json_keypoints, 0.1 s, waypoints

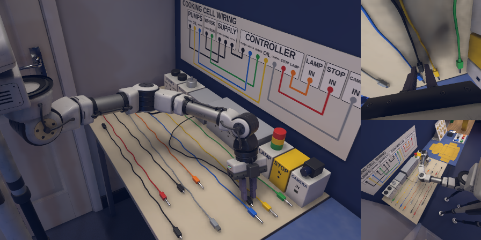R 733 -334 26, -7 -33 -94, 98 -21 0, 20. Base. Camera 237 -749 715, 43 71 -56, 86 -52 0
{"arm": {"points": [742.0, -293.6, 139.2, 713.8, -329.5, 26.5, 752.8, -337.8, 26.4]}, "base": [0.0, 0.0, 0.000]}

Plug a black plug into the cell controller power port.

{"arm": {"points": [741.4, -296.9, 134.2, 713.1, -331.6, 21.1, 752.1, -339.9, 20.9]}, "base": [0.4, 0.0, 0.000]}
